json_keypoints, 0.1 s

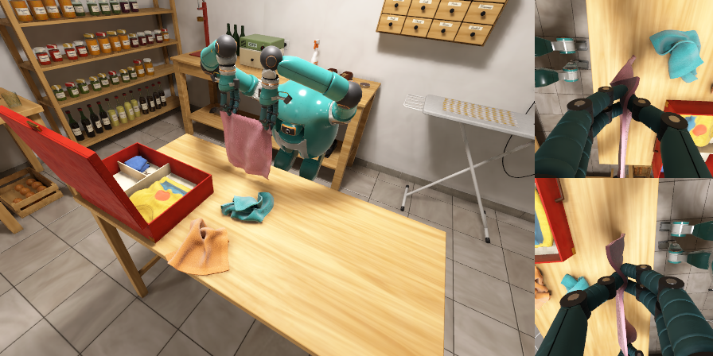R 511 -108 282, -1 1 -100, -100 0 1, 0, tips 0 -7 146, 12 4 146, -12 4 147. L 512 67 274, -1 0 -100, 100 0 -1, 0, tips 0 7 146, 12 -3 148, -12 -4 147. Base. Camera 1261 485 714, -68 -37 -63, -51 86 5
{"right": {"points": [512.5, -109.4, 402.0, 521.4, -107.7, 281.9, 501.4, -107.7, 282.1], "thumb": [0.0, -6.9, 145.7], "index": [11.5, 4.0, 146.0], "middle": [-11.5, 4.2, 147.1]}, "left": {"points": [513.2, 67.7, 393.6, 522.3, 67.5, 273.6, 502.3, 67.4, 273.7], "thumb": [0.0, 7.3, 145.9], "index": [11.5, -3.3, 147.8], "middle": [-11.5, -3.8, 146.7]}, "base": [0.0, 0.0, 0.000]}

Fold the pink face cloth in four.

{"right": {"points": [512.8, -110.3, 400.9, 522.0, -109.2, 280.8, 501.8, -109.1, 281.0], "thumb": [0.0, 20.8, 128.5], "index": [11.5, -15.4, 135.7], "middle": [-11.5, -18.8, 134.5]}, "left": {"points": [513.9, 69.5, 392.9, 523.0, 69.3, 272.8, 503.0, 69.2, 272.9], "thumb": [0.0, -20.6, 128.5], "index": [11.5, 21.0, 134.2], "middle": [-11.5, 17.0, 135.1]}}
